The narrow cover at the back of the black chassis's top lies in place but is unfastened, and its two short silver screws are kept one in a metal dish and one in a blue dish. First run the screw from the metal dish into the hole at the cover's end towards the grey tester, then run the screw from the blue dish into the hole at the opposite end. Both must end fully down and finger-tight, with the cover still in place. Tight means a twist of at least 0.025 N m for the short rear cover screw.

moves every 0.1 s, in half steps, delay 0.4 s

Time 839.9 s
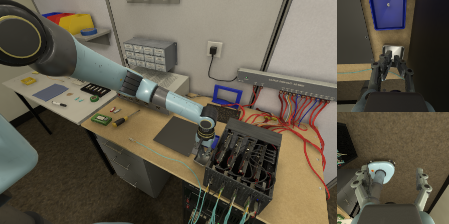C541 R474615160499600500448500414104e411583199 L533658361500600500581500441006e462571381

L518416529500498500500
L519420532500498500500
L526424537500498500500
L530428541500496500500
L531430546
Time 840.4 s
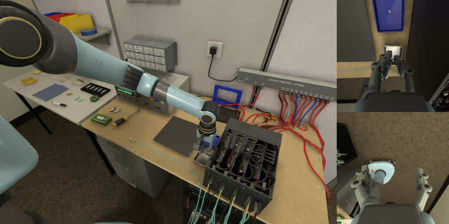C541 R475615160499600500448500414104e411583199 L534651363500600500582500442006e463565386

L535432545500496500500
L550448541
L564468534
L563486525
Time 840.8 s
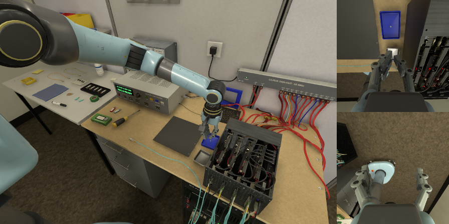C541 R475615160499600500448500414104e411583199 L539635371500600500583500444006e469549395

L556498517
L542504509
L527504503
L515504500
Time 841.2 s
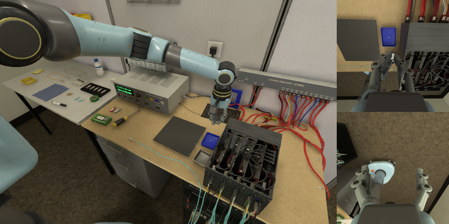C541 R474615160500600500448500414104e411583199 L550624380500600500584500445005e475544394

hold
L500500500
hold
hold
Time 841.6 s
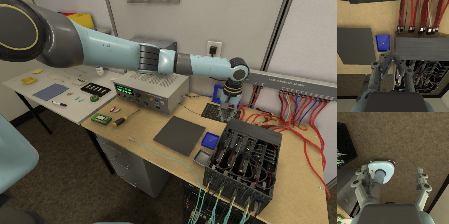C541 R475615160499600500448500414104e411583199 L559623383500600499584500445005e481552384

hold
hold
L499504497
L499508497
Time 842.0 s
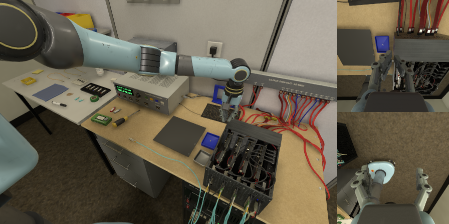C541 R475615160499600500448500414104e411583199 L560624383500600500584500445005e481553384

L499508497
L499508497
L499508497
L500508500
L500508500
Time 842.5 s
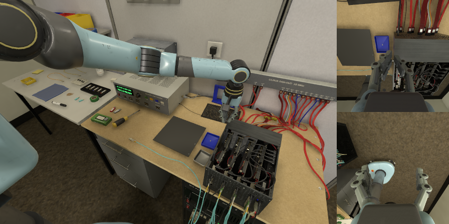C541 R475615160499600500448500414104e411583199 L560625382500600500584500445005e481554383

L499508497
hold
L500502500
L500502500
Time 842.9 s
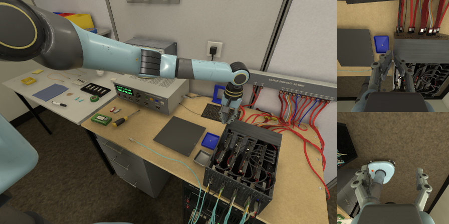C541 R475615160499600500448500414104e411583199 L560627382500600500584500445005e482555382

hold
L500502500
hold
hold
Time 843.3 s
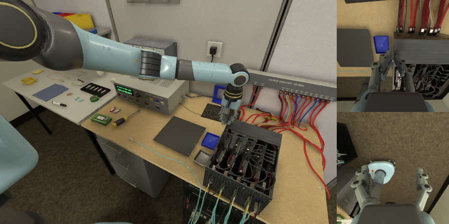C541 R475615160499600500448500414104e411583199 L560628382500600500584500445005e482556381

L500500500
L498502499
L498502499
L499502502
L500502500
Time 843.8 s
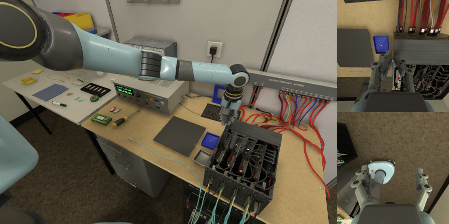C541 R475615160499600500448500414104e411583199 L560629382500600500584500445005e482556381

L500502500
L500500500
hold
hold
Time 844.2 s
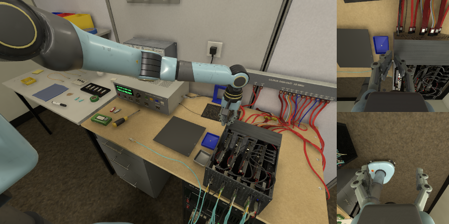C541 R474615160500600500448500414104e411583199 L560629382500600500584500445005e482556381

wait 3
L498496499
L498492499
L500492496
L502496490
L501498487
L500500489
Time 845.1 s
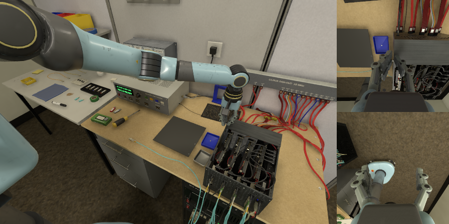C541 R475615160499600500448500414104e411583199 L560629382500600500584500445005e482556381

L501502494
hold
hold
hold
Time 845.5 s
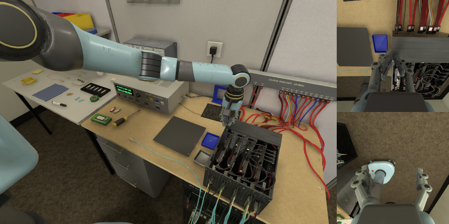C541 R475615160499600500448500414104e411583199 L560628380500600500584500445005e482556381

L497502501
hold
L500502500
L500502500
hold
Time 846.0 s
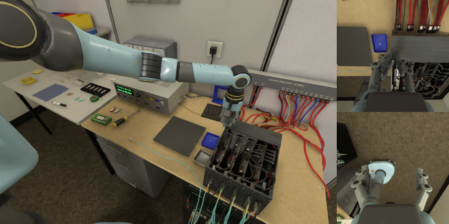C541 R475615160499600500448500414104e411583199 L560629379500600500584500445005e482557380

hold
hold
hold
hold
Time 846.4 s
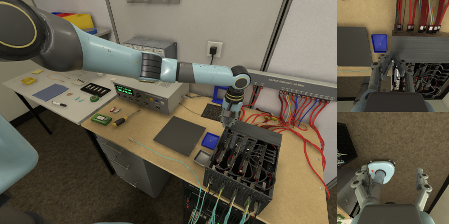C541 R475615160499600500448500414104e411583199 L560629379500600500584500445005e482557380

L500498500
hold
hold
hold
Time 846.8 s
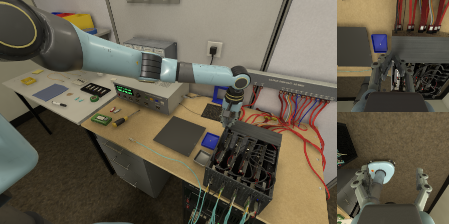C541 R475615160499600500448500414104e411583199 L560629379500600500584500445005e482557380

L499500497
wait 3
L499500502500500500504
hold
hold
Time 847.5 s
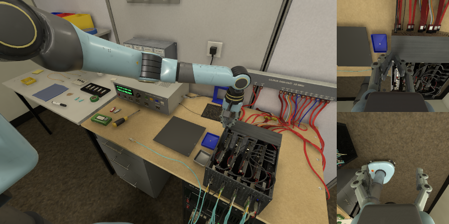C541 R475615160499600500448500414104e411583199 L560629379500600500584500445005e482557380

L500500500
hold
hold
L500496500
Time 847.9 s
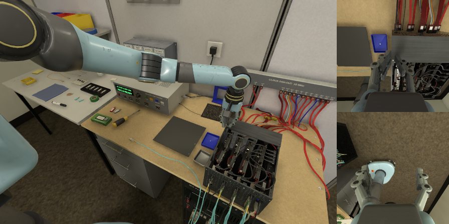C541 R475615160500600500448500414104e411583199 L560629379500600500584500445010e482557380

L500490500
L497484501
L492480503
L475482513500498500500
L456490522500496500500
L444504524
L444522520
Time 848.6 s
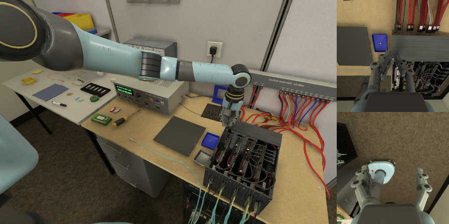C541 R475615160499600500448500414104e411583199 L560627379500600500584500445010e482556381

L456550507499500502500
L470572498
L482574490
L491562490
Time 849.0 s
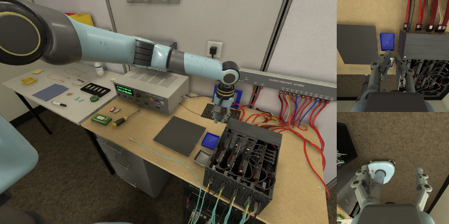C541 R474614161500600500448500414104e411583199 L551626383501600501585500447010e476548391

L494542493
L495524496
L498510499
hold
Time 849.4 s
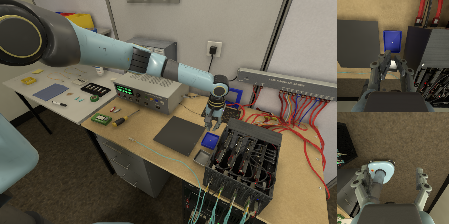C541 R475615160499600500448500414104e411583199 L545641383500600500585500447010e471554391

hold
hold
hold
hold
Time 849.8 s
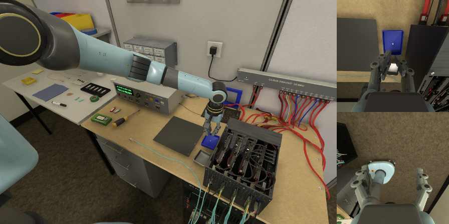C541 R475615160500600500448500414104e411583199 L544646382500600500585500447010e471559387

L499498502
hold
L500498500
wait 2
L503522508
L508544517
L509550519
L508542517
L506532511
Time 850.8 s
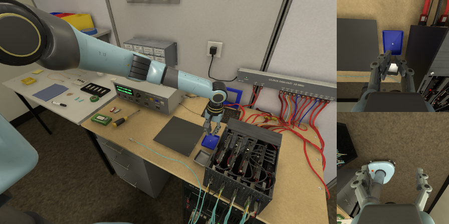C541 R475615160499600500448500414104e411583199 L545646383500600500585500447010e471559387

L503524508
L502518505
L502514505
hold
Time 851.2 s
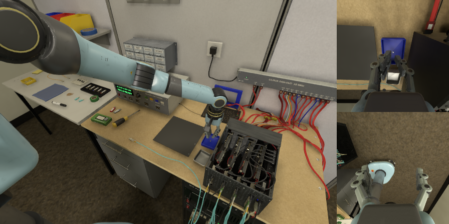C541 R475615160499600500448500414104e411583199 L546656386499600500585500447010e474565379

hold
hold
L499510502
L499518502
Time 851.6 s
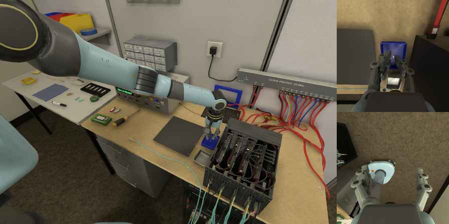C541 R475615160500600500448500414104e411583199 L547659387500600500585500447010e477567375

L501518498
L501512498
L498508499
L500506500
L500504500
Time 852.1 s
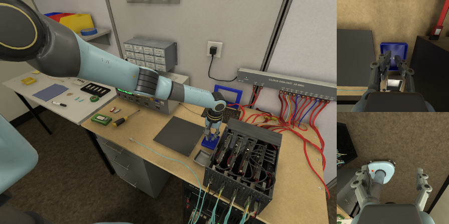C541 R475615160499600500448500414104e411583199 L547662387500600500585500447010e478568373

L500502500
L499500502
hold
hold
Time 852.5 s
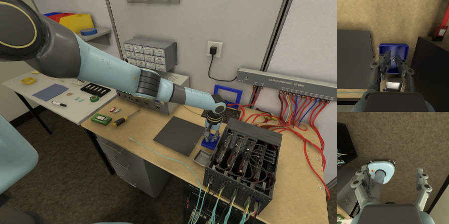C541 R475615160500600500448500414104e411583199 L547664387500600500585500447010e479568371

hold
hold
hold
hold
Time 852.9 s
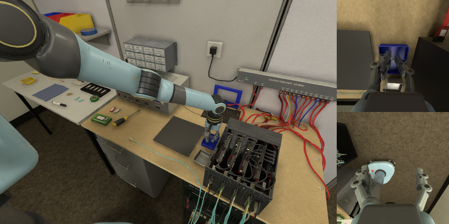C541 R475615160499600500448500414104e411583199 L547664387500600500585500447010e480568370

L503500499
hold
hold
hold
